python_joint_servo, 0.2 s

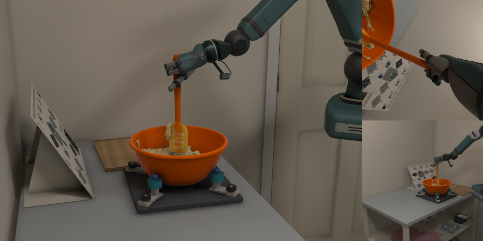R joints -37 19 114 -29 -77, 597 369 348, 94 -2 -33, 3 100 2, 0, tips 65 96 79, 23 46 56, 5 45 54. Torso joints 712. Base. Camera 29 1611 606, 36 -89 -28, -93 -38 0
arm.servo_j([-0.647, 0.331, 1.991, -0.499, -1.343])
arm.gripper.move(0.000)
arm.move_thumb(0.065, 0.096, 0.079)
arm.move_index(0.023, 0.046, 0.056)
arm.move_middle(0.005, 0.045, 0.054)
torso.move(0.712)
base.move(0.000, 0.000, 0.000)

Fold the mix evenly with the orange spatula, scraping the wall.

arm.servo_j([-0.645, 0.327, 1.983, -0.485, -1.343])
arm.move_thumb(0.064, 0.096, 0.080)
arm.move_index(0.023, 0.048, 0.055)
arm.move_middle(0.005, 0.047, 0.052)
